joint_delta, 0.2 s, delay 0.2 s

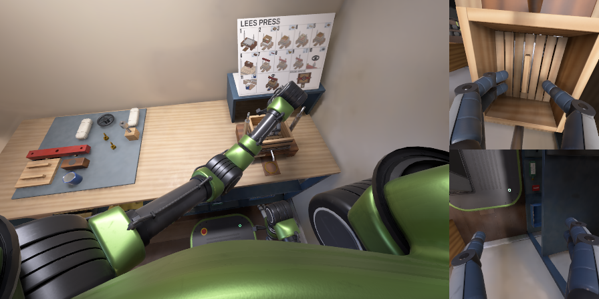R joints -7 -52 135 3 -108 7, 129 -214 703, 25 0 -97, 97 0 25, 126, tips 0 -75 146, 12 74 147, -12 74 147. L joints -53 50 65 -26 -92 -133, 513 -291 944, -10 0 -99, 99 0 -10, 55, tips 0 39 145, 12 -34 147, -12 -34 147. Torso joints 537. Base. Head -9 60. Camera 98 -12 1526, 49 -7 -87, -15 -99 0

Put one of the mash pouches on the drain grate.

R499500500500500501500t500500500i500500500m500500500 L502599539484373440508t500503501i500494500m500495500 B500500500
